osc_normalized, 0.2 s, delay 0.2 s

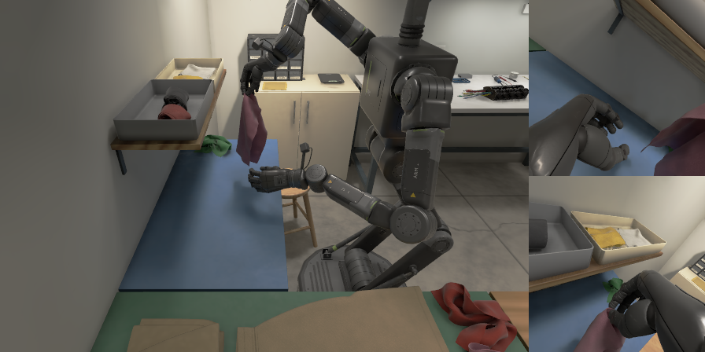R 480 -53 1166, 29 10 -95, 60 -80 10, 0, tips 15 44 122, 21 57 125, 4 55 124, -12 52 122, -28 54 110. L 447 79 937, 49 -83 -28, -86 -51 -1, 24, tips 15 -27 124, 21 -66 125, 4 -66 125, -13 -67 121, -28 -69 109. Base. Camera 431 1033 1538, -1 -84 -55, -100 1 0

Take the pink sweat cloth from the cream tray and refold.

[0.000, 0.000, 0.000, 0.000, 0.000, 0.000, 1.00, 0.000, 0.000, 0.000, 0.000, 0.000, 0.000, 0.000, 0.000, 0.000, 0.000, 0.000, 0.000, 0.000, 0.000, 0.000, 0.000, 0.000, 0.000, 0.000, 0.000, 0.000, 0.50, 0.000, 0.000, 0.000, 0.000, 0.000, 0.000, 0.000, 0.000, 0.000, 0.000, 0.000, 0.000, 0.000, 0.000, 0.000, 0.000, 0.000, 0.000]
